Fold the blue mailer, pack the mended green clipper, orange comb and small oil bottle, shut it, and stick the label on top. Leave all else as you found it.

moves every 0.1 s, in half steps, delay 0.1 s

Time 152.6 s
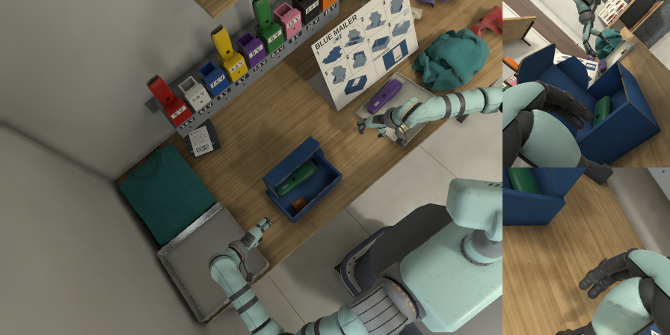C567 R554788387502600499410502544048t513509605i518569606m504569605e648747382 L455786304526591533445542428053t513494605i518428606m504428605e473765218

R591510551498536496500t500501500i500499500
R586518539498532496500i500500499
R581526527498528496500i500499500
R577532514498526496500
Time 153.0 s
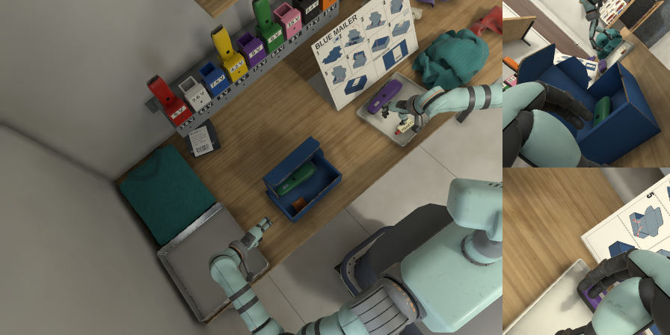C567 R574791399504600496426506566046t513510605i518568605m504569605e664741378 L455786304526591533445542428053t513494605i518428606m504428605e473765218

R563528505498522496500m500499500
R532514501
Ri500501500
hold
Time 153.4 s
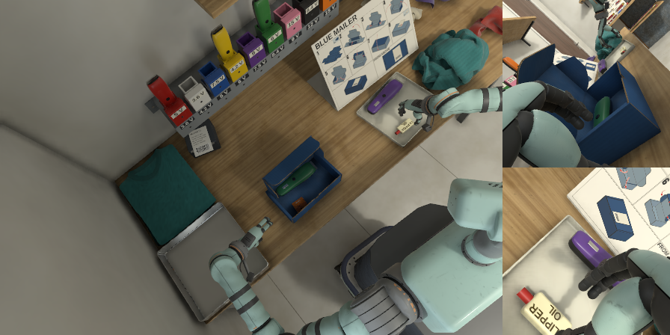C567 R586797401505600493436509577046t513510605i518568605m504569605e671738373 L456786304526591533445542428053t513494605i518428606m504428605e473765218

hold
R502524496500502500500
R501548494500504500500
R502552496
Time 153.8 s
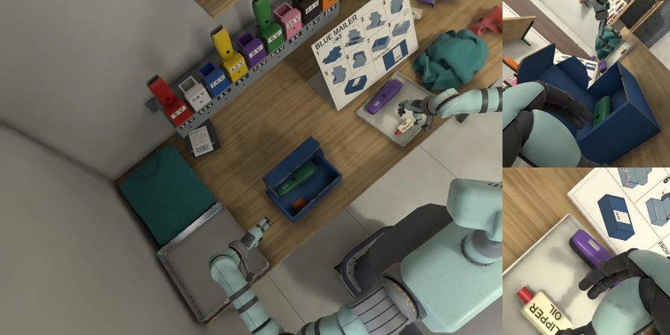C567 R586799401506600493437509577046t513510605i518569605m504568605e671740373 L455786304526591533445542428053t513494605i518428606m504428605e473765218

R502544498502502500500
R502536498
R502526498
R502514498
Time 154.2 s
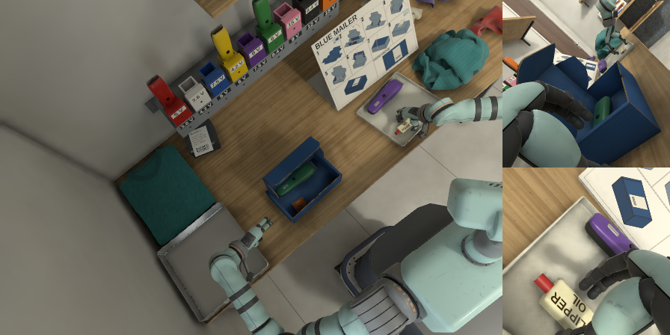C567 R586810401506600493438509578046t513510605i518569605m504568605e670747371 L455786304526591533445542428053t513494605i518428606m504428605e473765218

hold
hold
R502500500498500500500t500502500i500497500m500498500
Rt500508500i500492500m500492500
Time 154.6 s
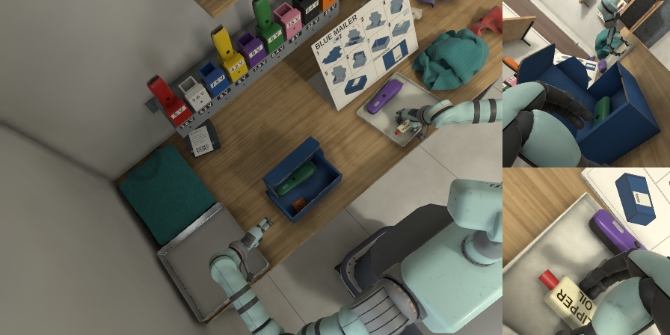C567 R586812401505600494438508578046t513510605i517569605m504568605e670748371 L455786304526591533445542428053t513494605i518428606m504428605e473765218

Rt500512500i500488500m500488500
R502500498t500512500i500488500m500489500
Rt500501499i500499500m499500500
Rt500504498i500498499m500500499
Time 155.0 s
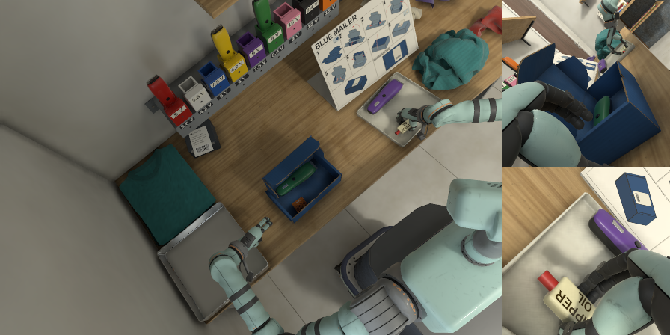C567 R586812401505600493438508578028t513519605i517560606m504559605e670748371 L455786304526591533445542428053t513494605i518428606m504428605e473765218

R502500498t500507498i500497499m500499499
hold
Ri500496499
Rt500506499i500495499m500497499
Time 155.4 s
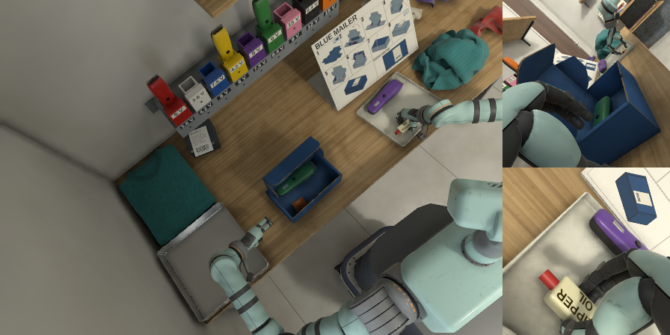C567 R586812401505600493438509578027t513520604i517560605m503560605e670748371 L455786304526591533445542428053t513494605i518428606m504428605e473765218

hold
R502498498
R502488498m500497500
R502476498
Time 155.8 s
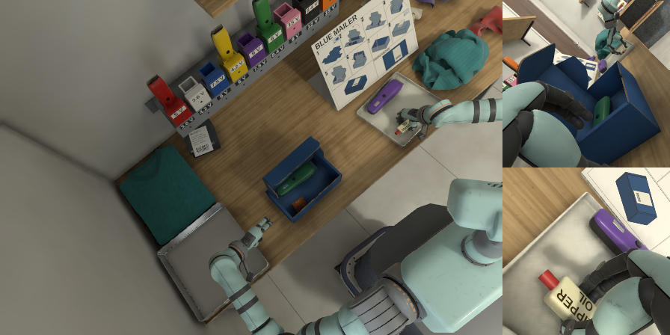C567 R586812401505600493438509578026t513520604i518559605m503559605e670748371 L455786304526591533445542428053t513494605i518428606m504428605e473765218

R500458496
R498444494
R491428493
R489420491
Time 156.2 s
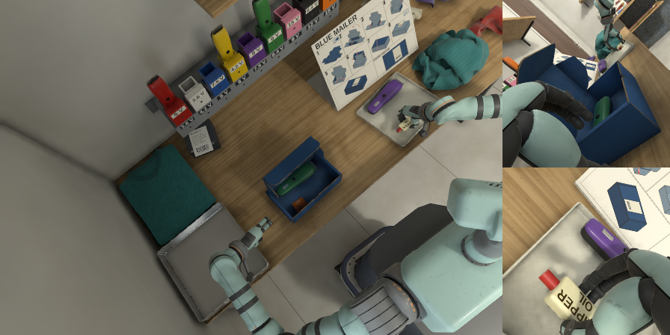C567 R586804400505600493438509578026t513520604i518559605m503559605e670744372 L455786304526591533445542428053t513494605i518428606m504428605e473765218

R493446493
R500480498
hold
hold
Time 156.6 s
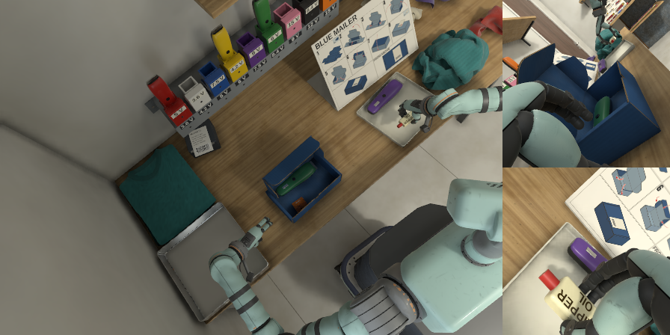C567 R584793399506600493438509578026t513520604i518559605m503559605e670738374 L455786304526591533445542428053t513494605i518428606m504428605e473765218

hold
hold
R449486490
R400476482
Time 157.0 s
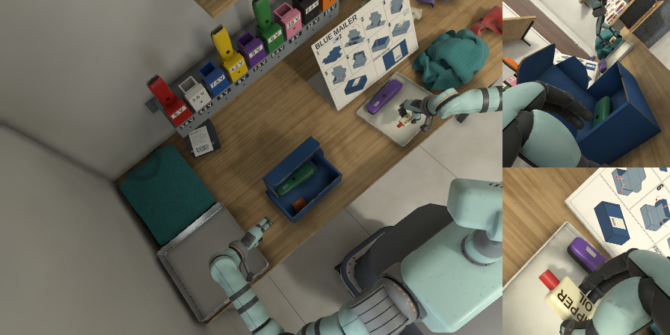C567 R583793399506600493438509578026t513520604i518559605m503559605e670738374 L456786304526591533445542428053t513494605i518428606m504428605e473765218

R387476467
R392480451500498498500t501507499m500497499
R397484438
R400486432
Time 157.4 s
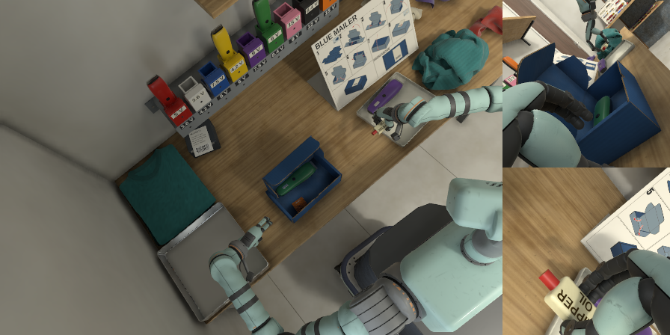C567 R559789391507599493438510578026t513520604i518559605m503559605e648747382 L455786304526591533445542428053t513494605i518428606m504428605e473765218

R404488428498498502500
R408490425
R421492414498500500500
R436492401
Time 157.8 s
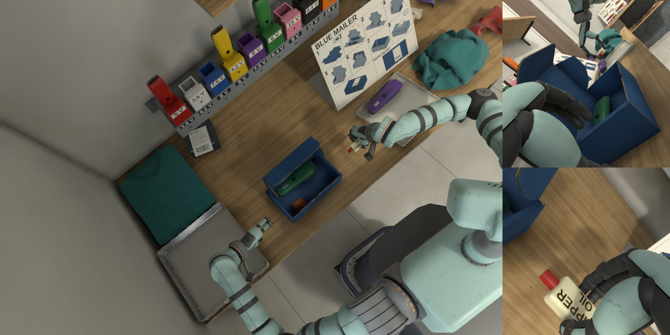C567 R537787374507599492437511577026t513520604i518559605m503559605e623751384 L455786304526591533445542428053t513494605i518428606m504428605e473765218

R441492397498498500500
R440494403
R427496420
R415500441
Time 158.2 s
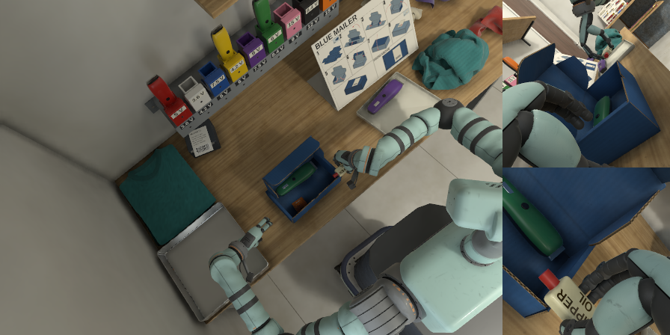C567 R523787353508599491437512577026t513520604i518559605m503559605e601752379 L455786304526591533445542428053t513494605i518428606m504428605e473765218

R417510467
R429522488
R450540502
R471554508
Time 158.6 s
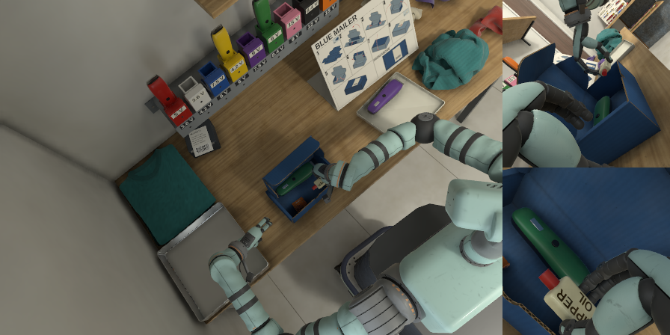C567 R505791346508599491437512577026t513520604i518559605m503559605e583751369 L455786304526591533445542428053t513494605i518428606m504428605e473765218

R489560509
R498562504
R502554502
R504544502500498500500
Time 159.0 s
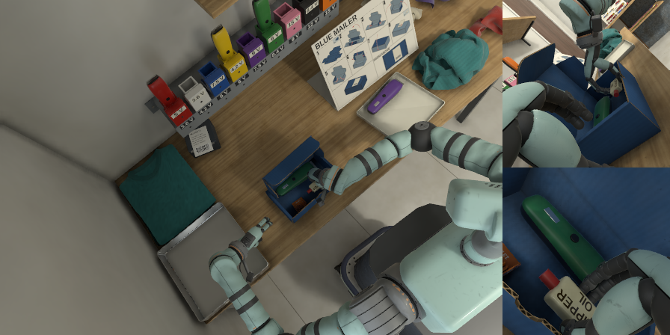C567 R502804347508599491437512577026t513520604i518559605m503559605e582757365 L455786304526591533445542428053t513494605i518428606m504428605e473765218

R504534502
R504524500
R504512500
Rt501505499i500497500
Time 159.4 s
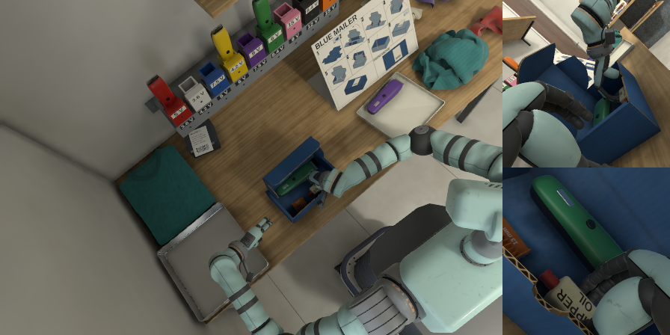C567 R502812348508599491436512576026t513520604i518559605m503559605e583760363 L455786304526591533445542428053t513494605i518428606m504428605e473765218

Rt500502500i500499500m500499500
Rt500499500i500501500m500501500
Rt500499500i500501500m500502500
Rt500498500i500502500m500503500
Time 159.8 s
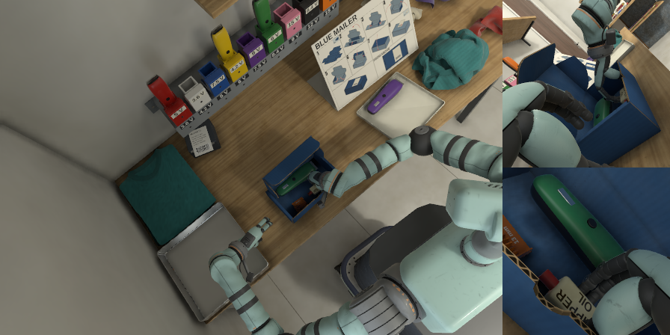C567 R502812348508599491436512576028t513519605i518560605m503559605e583760363 L455786304526591533445542428053t513494605i518428606m504428605e473765218

Rt500497500i500503500m500504500
Rt500496500i500503500m500505500
Ri500501500m500505500
Rm500505500
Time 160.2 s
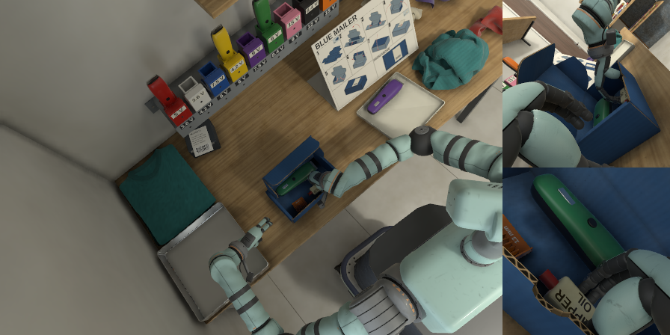C567 R502812348508599491436512576031t513517605i518563605m503560605e583760363 L455786304526591533445542428053t513494605i518428606m504428605e473765218

Rt500497500m500506501
Rt500496500
Rt500496499m500506500
Ri500499500
Rm500506500
